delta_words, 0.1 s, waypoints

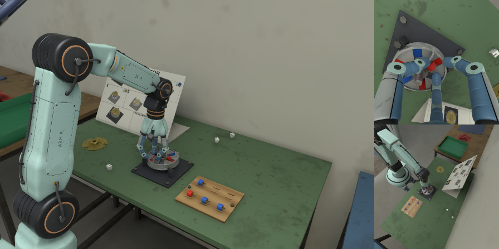R -110 607 918, -9 100 -4, -84 -5 54, 27, tips 0 -22 147, 18 10 146, -18 11 146. Base. Camera 1523, 1 47 88, 100 -2 0

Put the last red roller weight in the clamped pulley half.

R right 19 up 21 near 29 tipaway 5 cw 5 tipright 4 open 3t500499500i502501500m499501500 B500499500
